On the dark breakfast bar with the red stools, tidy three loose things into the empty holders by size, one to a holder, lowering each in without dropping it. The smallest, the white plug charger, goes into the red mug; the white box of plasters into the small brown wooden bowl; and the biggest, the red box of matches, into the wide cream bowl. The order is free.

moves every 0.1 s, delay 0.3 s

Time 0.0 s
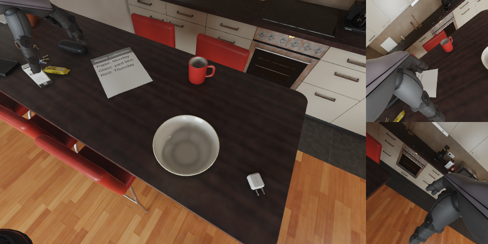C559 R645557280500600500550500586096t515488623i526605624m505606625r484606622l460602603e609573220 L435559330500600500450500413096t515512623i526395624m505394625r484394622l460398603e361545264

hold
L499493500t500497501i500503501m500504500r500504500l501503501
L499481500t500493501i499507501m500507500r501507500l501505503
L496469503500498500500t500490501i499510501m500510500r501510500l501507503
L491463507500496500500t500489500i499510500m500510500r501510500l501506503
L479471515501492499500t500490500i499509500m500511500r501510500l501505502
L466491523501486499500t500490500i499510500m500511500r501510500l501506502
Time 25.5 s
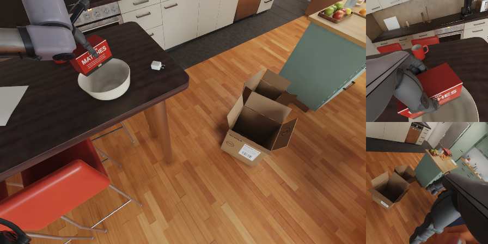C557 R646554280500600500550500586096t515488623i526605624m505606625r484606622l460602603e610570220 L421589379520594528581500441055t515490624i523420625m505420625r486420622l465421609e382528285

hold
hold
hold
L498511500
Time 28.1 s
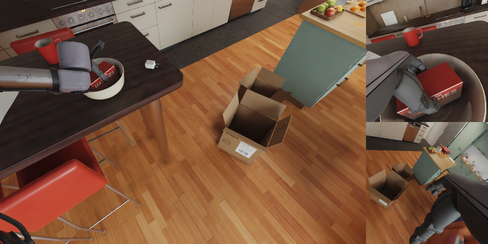C558 R642556285500600500548500588096t515488623i526605624m505606625r484606622l460602603e608572224 L413619378519594529584500446059t516492624i524418626m505418625r486419622l465421609e377544289

Lt500501500
hold
L500498500
L500489500
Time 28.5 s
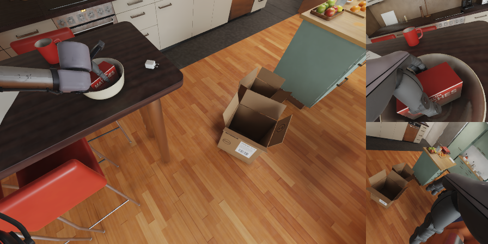C558 R642556285500600500548500588096t515488623i526605624m505606625r484606622l460602603e608572224 L413619378519594529584500446071t515497624i524411626m505411625r485411622l463411609e377544289

L499478500500501501500
L497468501499502503500
L495464503497504505500
L492473505495506509500
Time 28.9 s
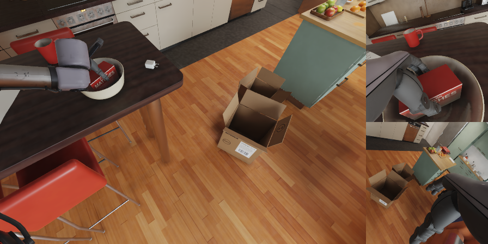C558 R642556285500600500548500588096t515488623i526605624m505606625r484606622l460602603e608572224 L412615378518594529584500446071t516496624i524411626m505411625r485411622l463411609e376543288

L489486506494509512500
L488494507494510513500
L487496507493510514500
L488497507493510514500
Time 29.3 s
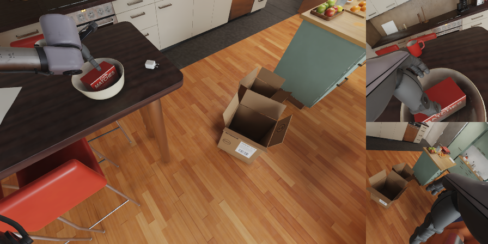C558 R642556285500600500548500588096t515488623i526605624m505606625r484606622l460602603e608572224 L409604379509597521578506438071t516496624i524411626m505411625r485411622l463411609e378536286

L488498507494509513500
L487498507494509514500
L487497507493510514500
L488497507493510513500
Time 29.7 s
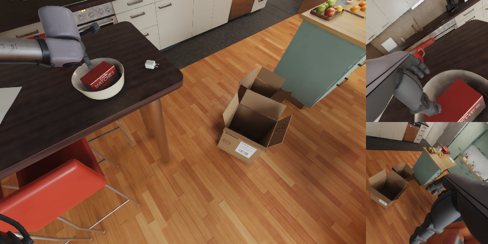C558 R642556285500600500548500588096t515488623i526605624m505606625r484606622l460602603e608572224 L402602382492599511566514426071t516496624i524411626m505411625r485411622l463411609e383533289

L488497506494509513500
L488498506494509514500
L488498506494510514500
L488498506493510513500
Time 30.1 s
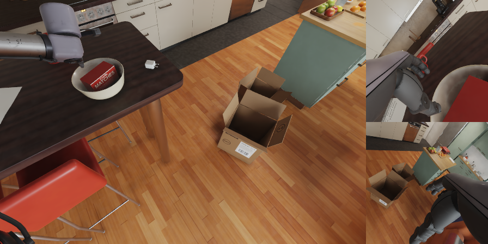C558 R642556285500600500548500588096t515488623i526605624m505606625r484606622l460602603e608572224 L396601384473596503551517416071t516496624i524411626m505411625r485411622l463411609e386532291

L487498506493509513500
L488498506494509513500
L489499506494509512500
L489499505495509511500
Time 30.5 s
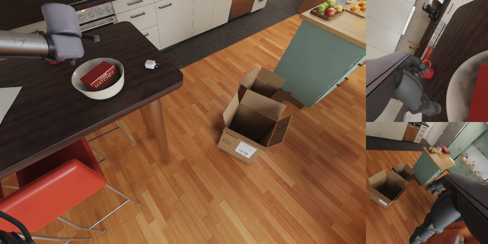C558 R642556285500600500548500588096t515488623i526605624m505606625r484606622l460602603e608572224 L390600387454589498535517408071t516496624i524411626m505411625r485411622l463411609e388533293

L491499504496507510500
L493499503496505508500
L495499503497504505500
hold
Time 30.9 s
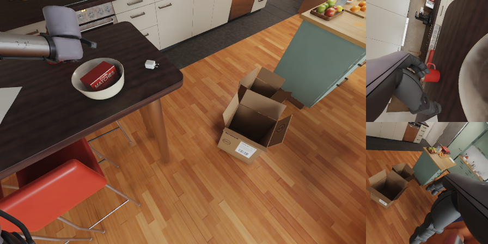C558 R642556285500600500548500588096t515488623i526605624m505606625r484606622l460602603e608572224 L385599389439579498520513403071t516496624i524411626m505411625r485411622l463411609e387534294

L499500500500501501500
hold
hold
hold
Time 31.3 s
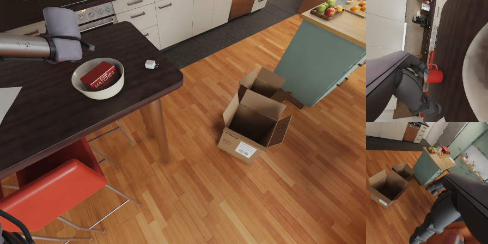C558 R642556285500600500548500588096t515488623i526605624m505606625r484606622l460602603e608572224 L383598390435576498516512402071t516496624i524411626m505411625r485411622l463411609e387535294

Lt499501500i500497500m500505499r500501500
Lt500506500i501492500m500522491r501516496l502507502
Lt500512500i501488500m500541469r503537482l507532498
Lt500514499i501488499m500537456r503544459l510551477
Lm500520462r502529454l508541452
Lr500512469l502516458
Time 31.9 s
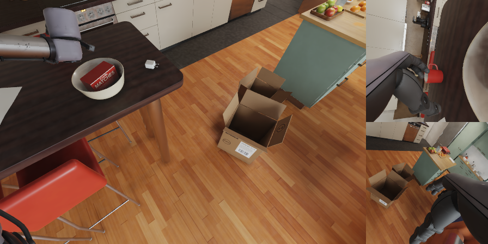C558 R642556285500600500548500588096t515488623i526605624m505606625r484606622l460602603e608572224 L383598390435576499516512402070t515500625i525405626m505427619r486422619l464416610e387535294

Lm500501493l499499476
Lr500500494l500498492
hold
hold
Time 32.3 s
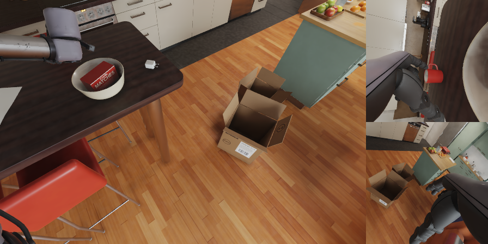C558 R642556285500600500548500588096t515488623i526605624m505606625r484606622l460602603e608572224 L383598390435576499516512402071t515512623i526395625m505456576r489460571l473463565e387535294

Lr500500499
hold
B503498496
B512492484
B524482466
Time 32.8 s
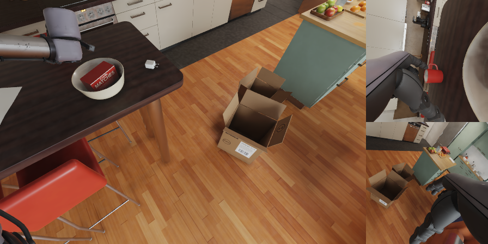C558 R642556285500600500548500588096t515488623i526605624m505606625r484606622l460602603e608572224 L383598390435576499516512402071t515512623i526395625m505457574r489460566l473463560e387535294

B534474452
B540469445
B539470446
B532475454
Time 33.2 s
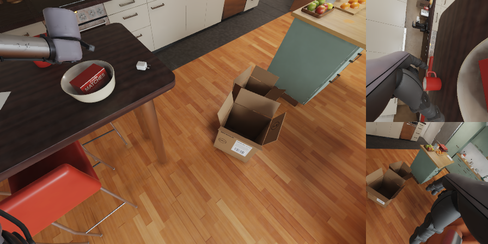C558 R650554277500600500553500585096t515488623i526605624m505606625r484606622l460602603e615570216 L396597396435576502510512401071t515512623i526395625m505457574r489460566l473463560e400533303

B521483469
B508493488
hold
hold
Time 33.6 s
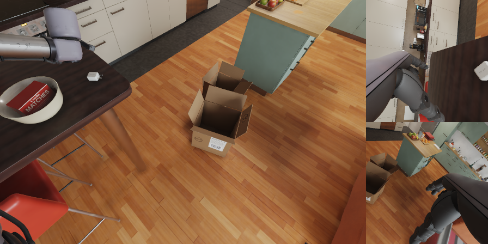C558 R649548278500600500553500585096t515488623i526605624m505606625r484606622l460602603e612565218 L396591397435576502510512401071t515512623i526395625m505457574r489460566l473463560e396528303

hold
hold
hold
hold
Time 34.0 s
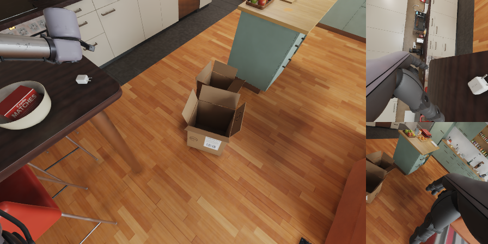C559 R645555281500600500549500587096t515488623i526605624m505606625r484606622l460602603e609571220 L387598390435576499514512402071t515512623i526395625m505457574r489460566l473463560e390535294

hold
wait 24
L500508500
L501518501
L502526501499501500500
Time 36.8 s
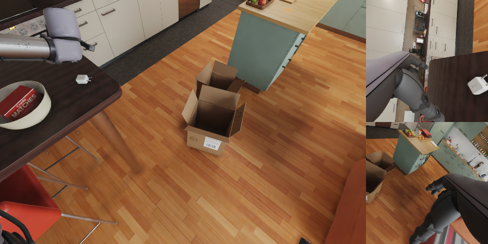C559 R645555281500600500549500587096t515488623i526605624m505606625r484606622l460602603e610571220 L387598390435576500514512402071t515512623i526395625m505457574r489460566l473463560e390535294

L502528501
L502528501499501499500
L502525501
L501521501
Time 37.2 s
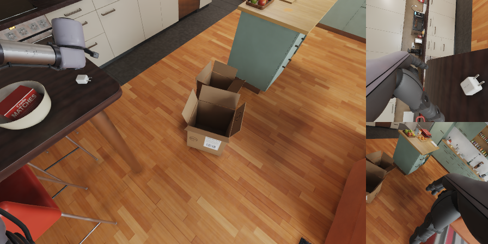C559 R645555281500600500549500587096t515488623i526605624m505606625r484606622l460602603e609571220 L388608390435576499513511402071t515512623i526395625m505457574r489460566l473463560e392538297

L501516500
L501509500
hold
hold
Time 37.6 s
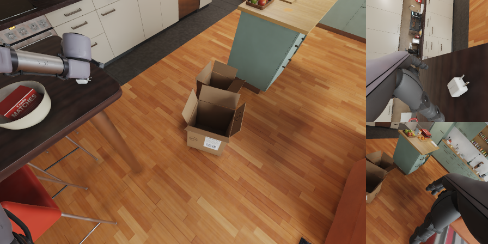C559 R645555281500600500549500587096t515488623i526605624m505606625r484606622l460602603e609571220 L388617390436576499513510401071t515512623i526395625m505457574r489460566l473463560e394541300

hold
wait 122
L500502500t500497501i500502501
L500511500499500500500t500492501i499506501
L499522500t500489501i499509501
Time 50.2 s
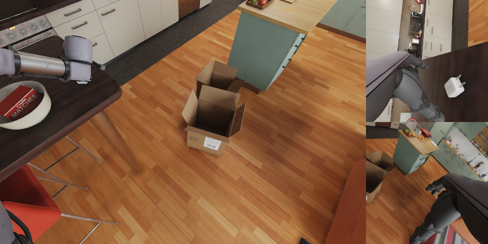C559 R645555281500600500549500587096t515488623i526605624m505606625r484606622l460602603e610571220 L388618390436577499513510401071t515512623i526395625m505457574r489460566l473463560e394541300

L500527500t500488501i499509500
L500527500t500489500i500506499
L500523500t500489500i500506499
L500517500t500490500i499508500
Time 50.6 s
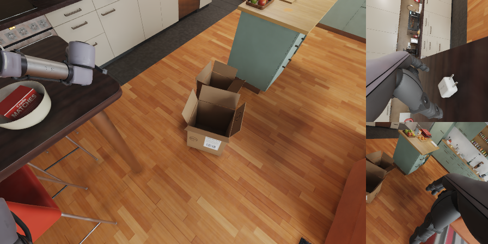C559 R645555281500600500549500587096t515488623i526605624m505606625r484606622l460602603e609571220 L388626390436576498513509401055t515501625i525406627m505457574r489460566l473463560e397544303

L500509501t500496500i499510500
Lt500497500i500504500
Li500504500
hold
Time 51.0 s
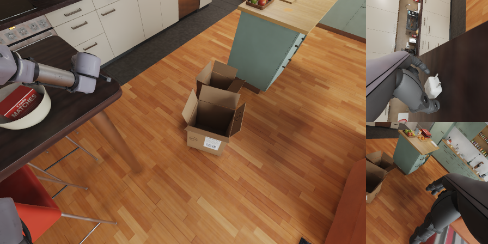C559 R645555281500600500549500587096t515488623i526605624m505606625r484606622l460602603e609571220 L388633390436576499513509401038t515489625i524416626m505457574r489460566l473463560e399547305

Lt500495499i499507499m500500498r500500498l500500498
Lt499500500i500501500m500500499r500500499l500500499
Lt500498500i500503500m500500501r500500501
Lt500497500i500505500m500500501r500500501l500500501
hold
Lt500496500i500505500
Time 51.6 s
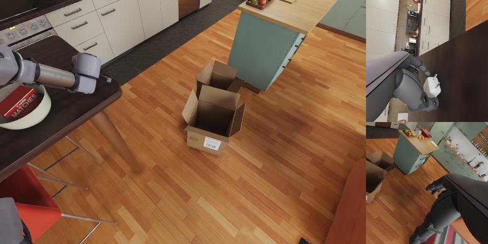C559 R645555281500600500549500587096t515488623i526605624m505606625r484606622l460602603e610571220 L388633391436577499513509401032t515486624i523421626m505457574r489460565l473463559e399547305

Lt500496500i500505500
Lt500496500i500505500
Lt500496500i500505500
Lt500496500i500505500
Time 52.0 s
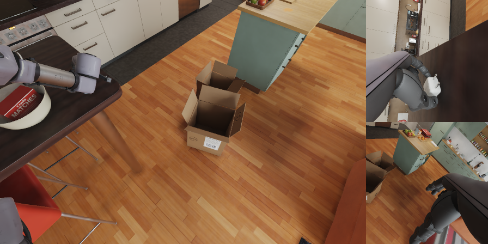C559 R645555281500600500549500587096t515488623i526605624m505606625r484606622l460602603e610571220 L388633391436577499513509401024t515481624i523429626m505457574r489460566l473463559e399547305

Lt500498499i500502499
Lt501495499i500505498m500500497r500500497l500500498
hold
Lt501494499i500506499m500500497r500500497l500500497
Lm500500497r500500497
